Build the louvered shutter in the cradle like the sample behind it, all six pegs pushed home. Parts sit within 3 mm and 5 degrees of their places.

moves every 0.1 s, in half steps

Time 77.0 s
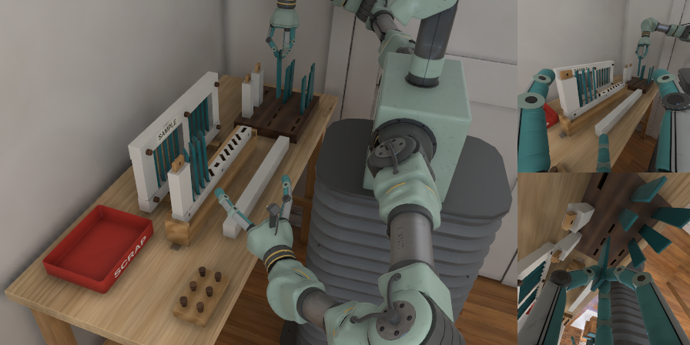C538 R522657610495599486595500468003t500487645i506505643m494505643e592617613 L500662433469494595583450524142t500582647i571459647m429459647e550626328

R434484365500474500500m508488493
R433494361500472500500
R433498361500472500500
R433498361500472500500
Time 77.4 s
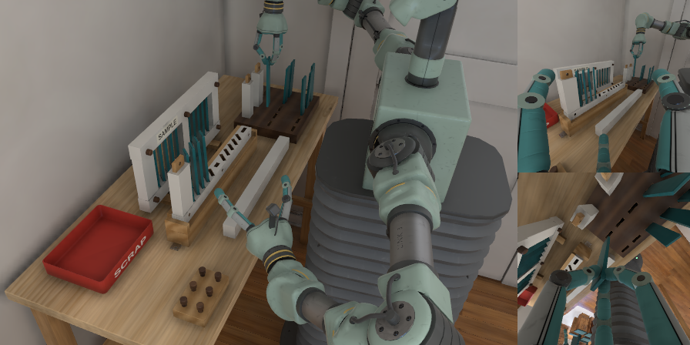C538 R512655590497599486598500482003t500487646i506504643m494504644e580614611 L499662433469494595583450524142t500582647i571459647m429459647e550626328

R433498361500472500500i494489494m507488493
R433498361498472502500
R433498361498472502500
R433500361498472502500
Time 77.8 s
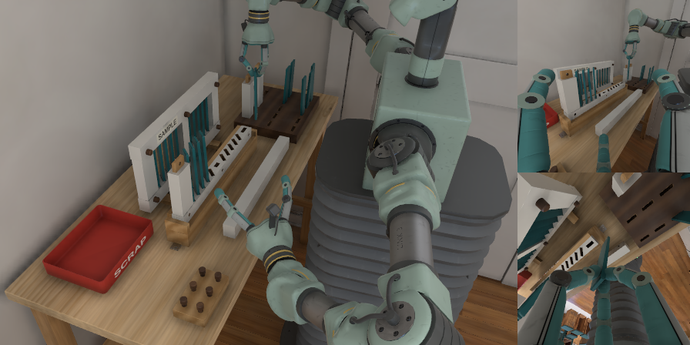C538 R503655572499599486600500494003t500487646i506504643m494504644e564613606 L499662433469494595583450524142t500582647i571459647m429459647e550626328

R433500361500472500500t500516491i495489495
R433500361500472500500
R433498361500472500500i496489495m506488494
R433498361500472502500
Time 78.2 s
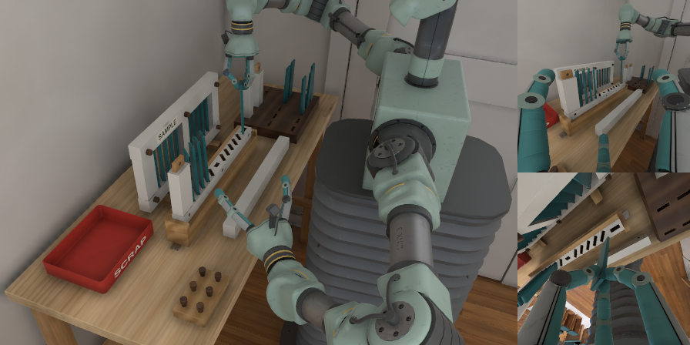C538 R491655549502599486599500511003t500487646i506504643m494504644e547611596 L499663433469494595583450524142t500582647i571459647m429459647e550626328

R433498361498472502500
R433498363498472502500
R433498363498472502500
R434498363500472500500t500517490i497489495m505488494
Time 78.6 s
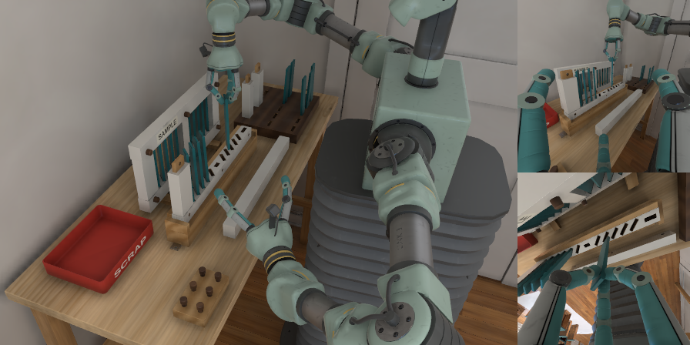C538 R480655528504599486597500525003t500487646i506504643m494504644e531610581 L499663433469494595583450524142t500582647i571459647m429459647e550626328

R436500368500474500500
R446502385500478500500
R458504409500482502500
R476504444m504488494
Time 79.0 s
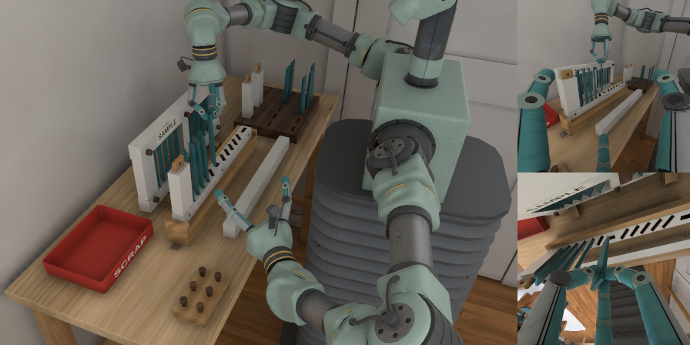C538 R471656509506599487593499537003t500487646i506504643m494504644e520608565 L499663432469494595583450524142t500582647i571459647m429459647e550626328

hold
R497500492
hold
hold
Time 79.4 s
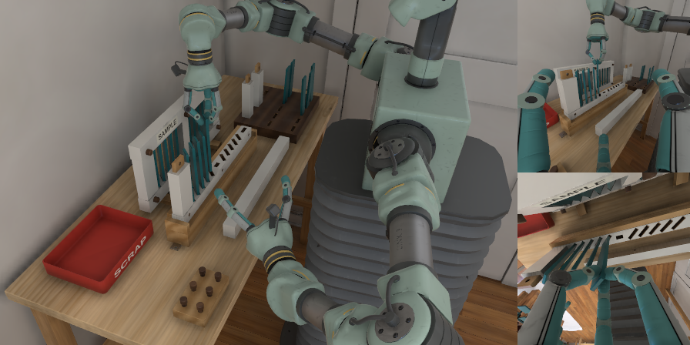C538 R469657506505599487592500539003t500486646i506504643m494504644e518608561 L499663433469494595583450524142t500582647i571459647m429459647e550626328

hold
hold
Ri498489496
R504498503
R505498505
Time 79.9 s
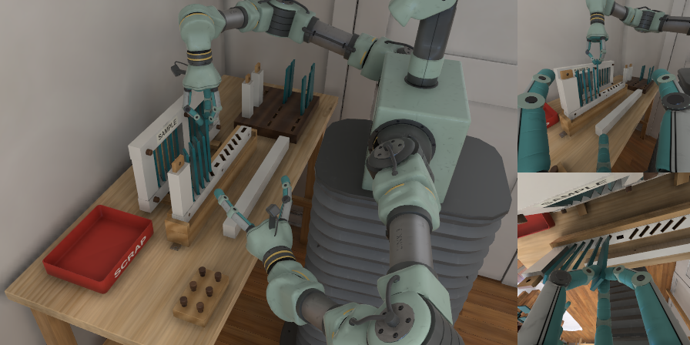C538 R469657506505599487592500539003t500486646i506504643m494504644e518608561 L499663433469494595583450524142t500582647i571459647m429459647e550626328

hold
hold
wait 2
R504500501t500518489m503488495
R506504503500498500500
